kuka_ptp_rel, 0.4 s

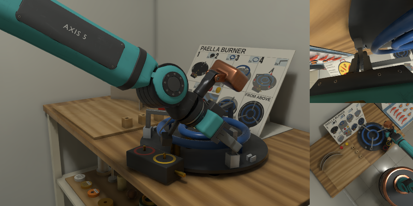R joints 2 -2 123 -18 10 21, 750 -34 73, 76 -8 -64, 11 99 0, 12. Camera 349 -535 327, 37 89 -25, 92 -39 0

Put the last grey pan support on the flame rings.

PTP_REL {A1 -0.03, A2 0.20, A3 -0.20, A4 0.39, A5 0.24, A6 -0.40}
GRIP(26.7)
